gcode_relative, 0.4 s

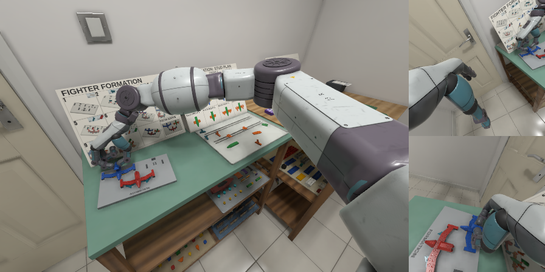R 749 1 35, -23 4 -97, 26 96 -3, 1, tips 25 43 134, 27 73 136, 9 56 80. L 541 345 244, 0 0 -100, -100 0 0, 119, tips 22 14 152, 30 -130 154, 6 -130 154. Base. Head -34 36. Camera 250 -49 449, 68 -45 -58, -55 -83 0

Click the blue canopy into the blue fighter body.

T1 G91 G1 X0.3 Y0.3 Z-1.4 A0.0 B0.0 C0.0 S0.0
T1 M100 (middle) 0.0 -0.5 2.9
